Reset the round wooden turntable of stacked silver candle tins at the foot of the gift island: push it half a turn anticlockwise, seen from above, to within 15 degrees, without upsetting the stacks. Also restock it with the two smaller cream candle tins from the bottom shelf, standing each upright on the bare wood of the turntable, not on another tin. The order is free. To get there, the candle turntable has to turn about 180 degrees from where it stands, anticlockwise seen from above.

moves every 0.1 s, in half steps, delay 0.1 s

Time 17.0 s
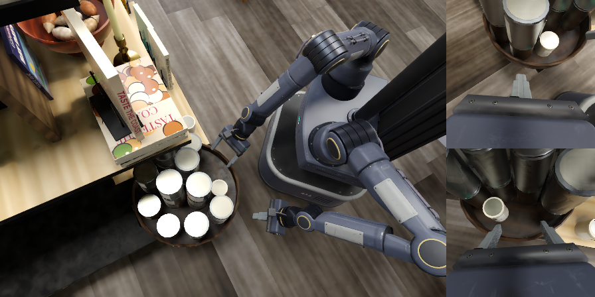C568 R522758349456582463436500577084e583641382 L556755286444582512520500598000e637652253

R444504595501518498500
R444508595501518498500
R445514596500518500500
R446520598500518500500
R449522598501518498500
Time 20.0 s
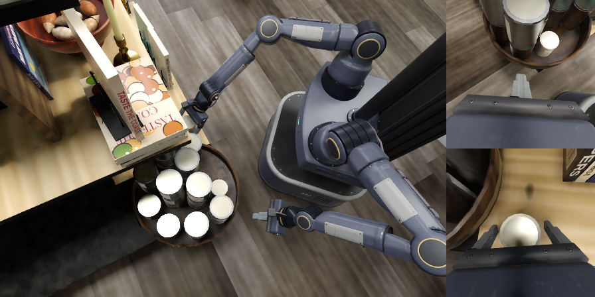C568 R486785387457584467440501580100e564691445 L556755286444582512520500598000e637652253

hold
R500498500501500503460
R500498500499500502460
R500498500500500500460
R500498500500500500490
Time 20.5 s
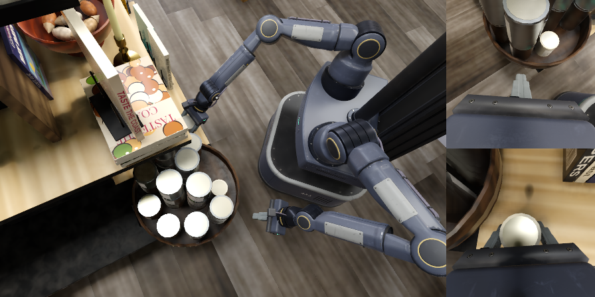C568 R487785387456584467440500580068e564691444 L556755286444582512520500598000e637652253

R500498500500500500490
R504478502500500500490
R509450500500498500500
R523428494500492500500
R544418488500486500500
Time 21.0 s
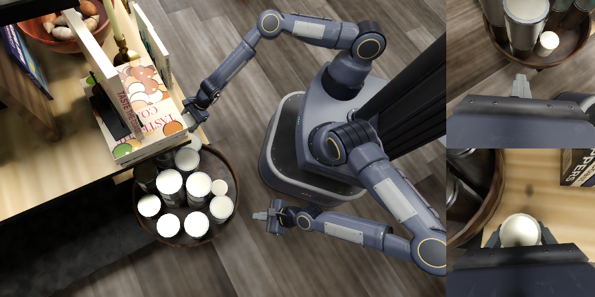C568 R489777387457584467438500579068e563682447 L556755286444582512520500598000e637652253

R560420474500482500500
R570432454500480500500
R574444441500480500500e504428484
R576450437498480499500e504434475
R576452433498480499500e505440471
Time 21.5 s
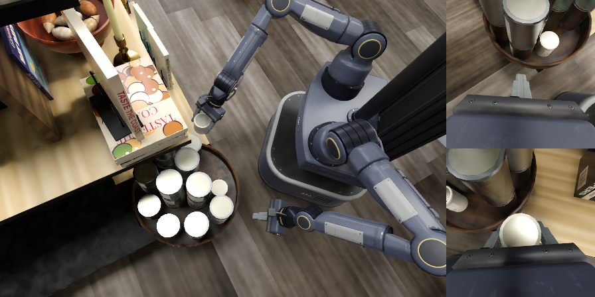C568 R507759374463584459425500567068e565661447 L556755286444582512520500598000e637652253

R574454432500480500500e505450467
R572456427500480500500
R565460423500480500500
R554468415500480500500
R539476408500478500500
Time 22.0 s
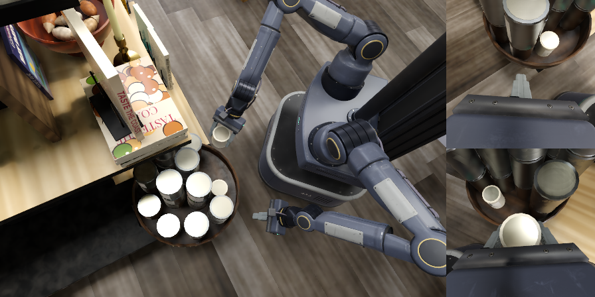C568 R525749353472584453414500551068e566650436 L556755286444582512520500598000e637652253

R516494410500480500500
R493516416500482500500
R479542434498486499500
R473568460498492499500
R474584485499496502500
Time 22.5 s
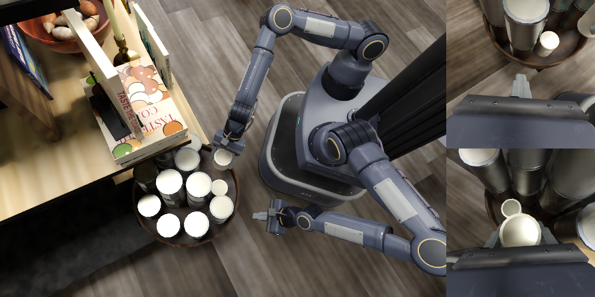C568 R523757333480584450408501538068e561669426 L556755286444582512520500598000e637651253

R478594504
R483590512
R491578509
R496556504
R499538502
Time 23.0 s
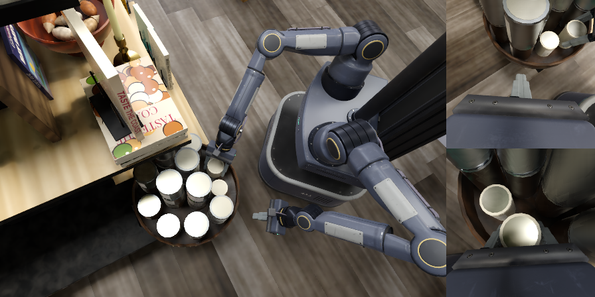C568 R519779334480584450407500537068e561688423 L556755286444582512520500598000e637651253

R499518502
hold
hold
R502498501500500500516 L500498500500500500540
R502500501 L502498501500500500540
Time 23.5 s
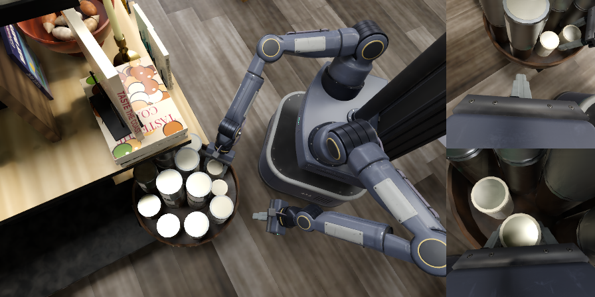C568 R519782334480584450407500538068e562690422 L556755286444582512520500598000e637651253

L502498501500500500540
L502498501500500500540
L500498500500500500540
L500498500500500500540
L500498500500500500540
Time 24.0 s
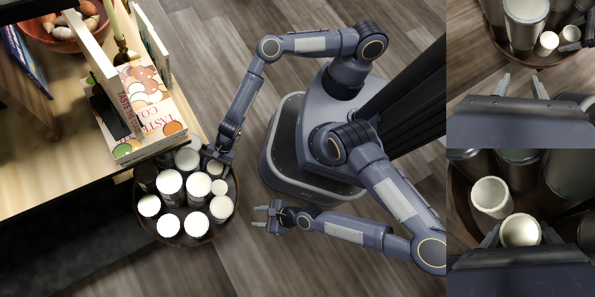C568 R519782334480584450407500538084e562691422 L556755286444582512521500598059e637651253

L502498501500500500540
L502500501499500502526
hold
L500498500500500500500
R501480503
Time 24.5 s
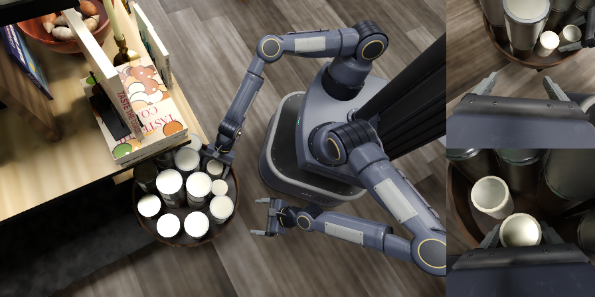C568 R519782334480584450407500538084e562691422 L556756286444582512520500598100e637652253

R502452505500502500500
R505430521499506502500
R516422539497512501500e496392525
R528430556497516501500e504378522
R538446562500516500500e515378505
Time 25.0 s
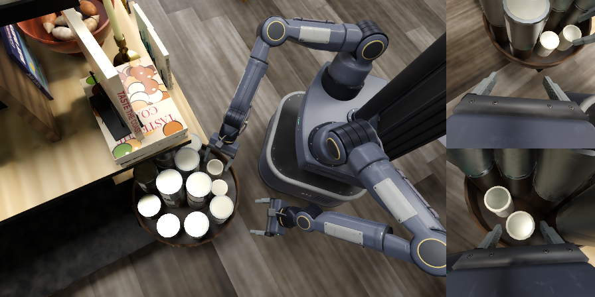C568 R522766342475583450411500545084e561668427 L556756286444582512520500598100e637651253

R541458561500514500500e523384485
R538472550498510499500e518430504
R537480543498508499500
R533484541498510499500
R536476545500510500500
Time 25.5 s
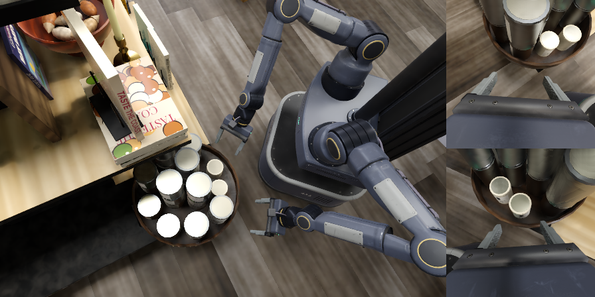C568 R532758356470583452416500554084e565653437 L556756286444582512521500598100e637651253

R544470560499512502500
R543470566499514502500
R530482557497514501500
R513492536497510501500
R504498518
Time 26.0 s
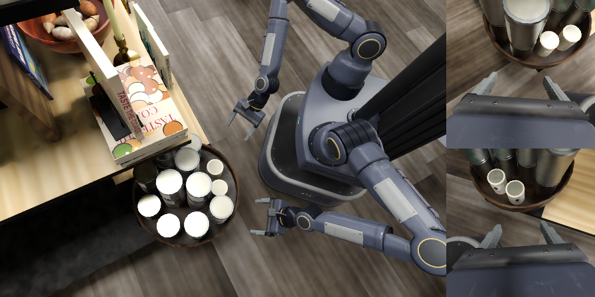C568 R541752370463582455423500564084e569656457 L556756286444582512520500598100e637651253

R501498503
hold
hold
hold
hold
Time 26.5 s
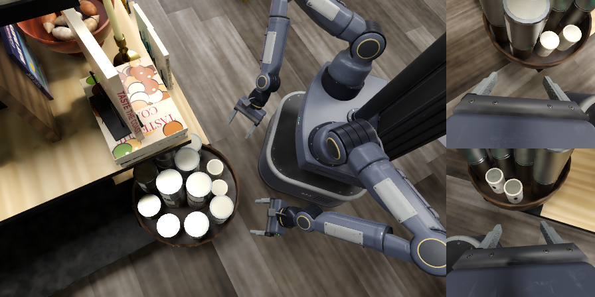C568 R541752371463582455423500564084e570655458 L556756286444582512520500598100e637651253

hold
hold
hold
hold
hold
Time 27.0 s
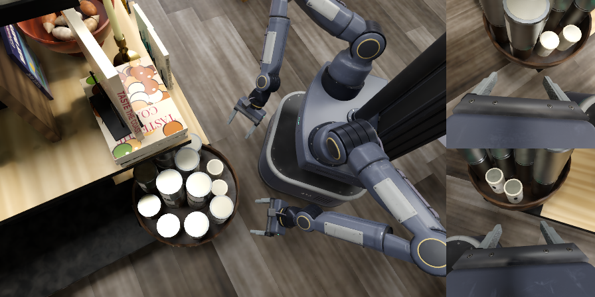C568 R541752371463582455423500564084e570655458 L556756286444582512520500598100e637651253

hold
hold
hold
hold
hold
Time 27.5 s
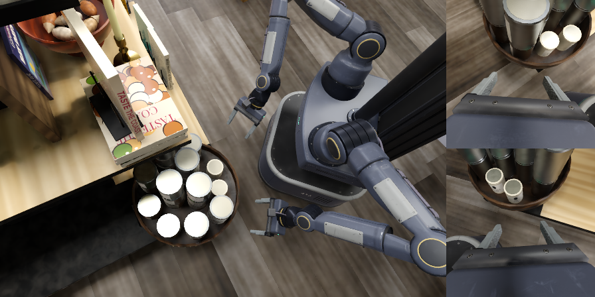C568 R541752371463582455423500564084e570655458 L556756286444582512520500598100e637651253

done
